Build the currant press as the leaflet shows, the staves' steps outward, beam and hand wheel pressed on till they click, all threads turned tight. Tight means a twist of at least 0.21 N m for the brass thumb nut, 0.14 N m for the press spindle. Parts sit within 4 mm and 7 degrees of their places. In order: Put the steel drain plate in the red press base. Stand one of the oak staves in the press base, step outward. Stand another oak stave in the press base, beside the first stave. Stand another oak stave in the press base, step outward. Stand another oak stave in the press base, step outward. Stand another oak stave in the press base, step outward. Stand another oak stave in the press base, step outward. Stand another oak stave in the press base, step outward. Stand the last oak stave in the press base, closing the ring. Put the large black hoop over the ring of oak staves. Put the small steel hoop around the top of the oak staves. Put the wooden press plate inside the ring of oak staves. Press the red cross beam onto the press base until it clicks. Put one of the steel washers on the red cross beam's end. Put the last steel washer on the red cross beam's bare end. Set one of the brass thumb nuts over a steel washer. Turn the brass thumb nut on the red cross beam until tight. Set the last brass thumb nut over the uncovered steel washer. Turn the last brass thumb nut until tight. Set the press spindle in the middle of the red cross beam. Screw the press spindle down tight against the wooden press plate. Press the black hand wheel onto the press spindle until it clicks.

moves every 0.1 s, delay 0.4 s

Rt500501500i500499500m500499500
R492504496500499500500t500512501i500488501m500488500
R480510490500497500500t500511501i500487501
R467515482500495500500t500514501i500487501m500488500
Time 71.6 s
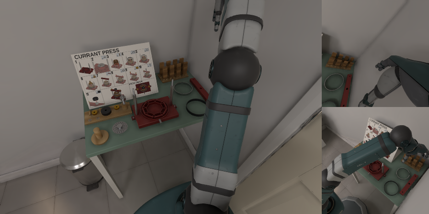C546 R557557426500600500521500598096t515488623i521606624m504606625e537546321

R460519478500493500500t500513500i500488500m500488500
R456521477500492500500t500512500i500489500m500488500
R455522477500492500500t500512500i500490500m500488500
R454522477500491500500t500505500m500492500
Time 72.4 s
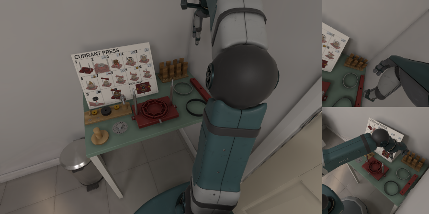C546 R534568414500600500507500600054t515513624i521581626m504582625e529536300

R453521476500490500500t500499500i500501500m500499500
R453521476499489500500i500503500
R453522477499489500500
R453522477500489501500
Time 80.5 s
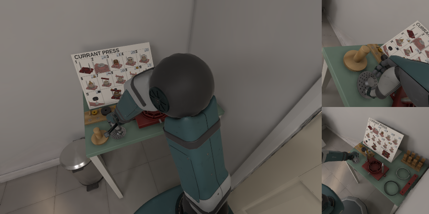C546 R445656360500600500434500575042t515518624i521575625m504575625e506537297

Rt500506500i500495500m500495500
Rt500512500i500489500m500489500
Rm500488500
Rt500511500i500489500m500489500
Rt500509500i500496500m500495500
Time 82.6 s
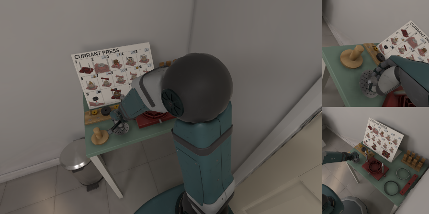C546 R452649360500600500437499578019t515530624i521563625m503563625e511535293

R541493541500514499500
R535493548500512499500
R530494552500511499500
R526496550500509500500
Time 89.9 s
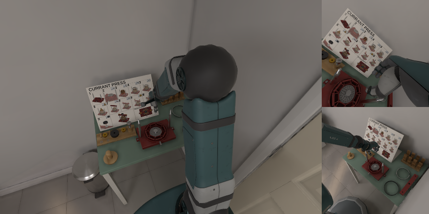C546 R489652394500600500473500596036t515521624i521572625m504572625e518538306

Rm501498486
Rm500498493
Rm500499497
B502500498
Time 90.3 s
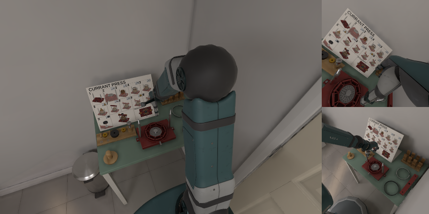C546 R489652394500600500473500596065t515494625i516602625m506545586e518538306

B509500489
B521500474
R500501502 B535499457
R501501503 B546498442
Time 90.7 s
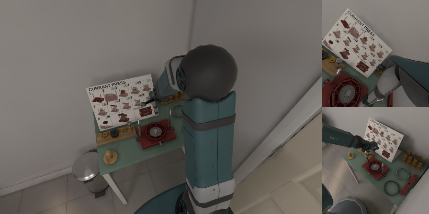C546 R489652394500600500473500596071t515488623i515604624m506543575e518538306

B554497433
B558496429
B559496428
B556496433
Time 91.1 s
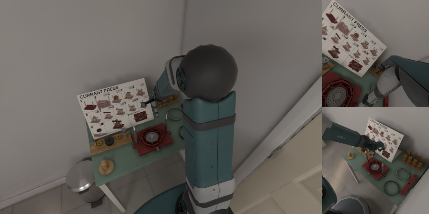C546 R490651395500600500473500596071t515488623i515604624m506543575e518538304

B550497441
B540498453
B527499467
R500499498 B514499483
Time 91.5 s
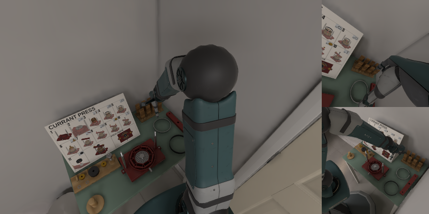C546 R490652394500600500474500596071t515488623i515604624m506543575e518538302

hold
R500499498
hold
hold
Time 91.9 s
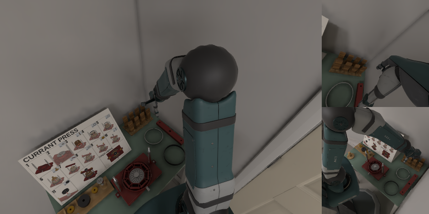C546 R490652394500600500474500596071t515488623i515604624m506543575e518538304

R493509511498496497500t500502501i500497501 B500500500
R486518521495493495500t500511501i500487501
R480525531493490493500
R478528535492488492500t500513501i500489497
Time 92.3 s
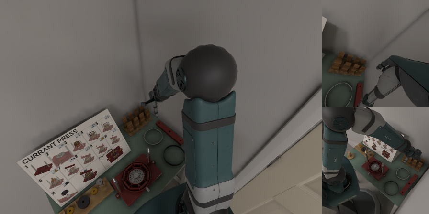C546 R489652394500600500473500596071t515488623i515604624m506543575e518538306

R476530536492487491500i500490488
R476531537492487492500i501488482
R476531537493487492500t500501497i501490485
R476530536493487493500t500504493i501491492
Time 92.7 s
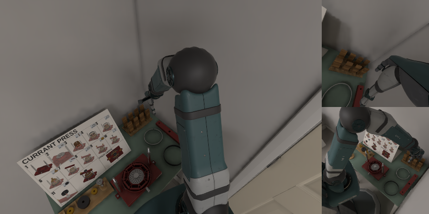C546 R484660403509599492463510592056t515496624i515591626m506543575e514544316

R476529536493487493500t500509486i500497498
R477528535493487493500t500511483i500495500
R481523529494490495500t500511487
R486517522496493497500t501510494
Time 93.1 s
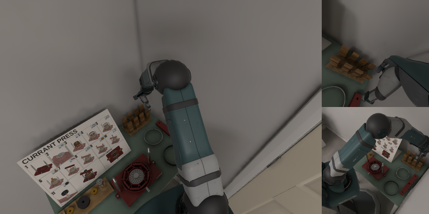C546 R475672418523596483449527582041t515504624i516577608m506543575e505561335

R491510514498495498500t499500500i501498499m500500499
R495507509500497499500t500502499i500496499m500500497
R494506508500498499500t501505498i501495498
R495508508t501509497i501495498m500500497
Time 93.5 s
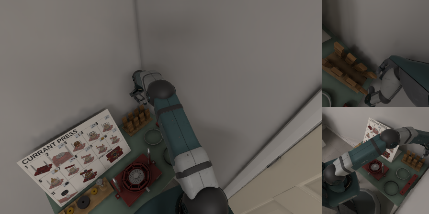C546 R467683431535591477439540569025t516517607i517571607m506543575e498587348

R494507507t501502500i499505502m500500502
R495506507495498497500i499507502
hold
R496504503500500499500t500501500i499505501m500500502 B500500500
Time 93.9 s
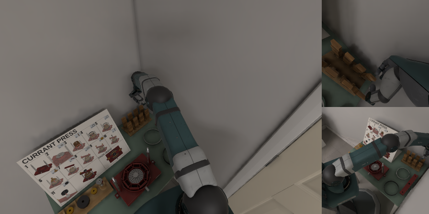C546 R464686434535592481437538568017t516522606i518565606m506544573e495595352

Rt500502500i499506501
Ri498509502
Rm500500499
R501498508497499498500i498510501
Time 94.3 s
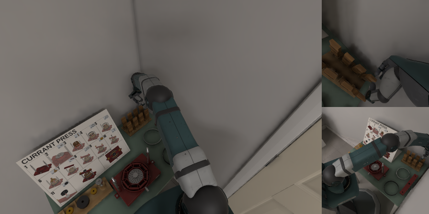C546 R463687434534593482437536569015t517523606i518564607m506543574e495594351

R501498507
R502498506i498510500
R502498505i498511500m499500500
R502498505
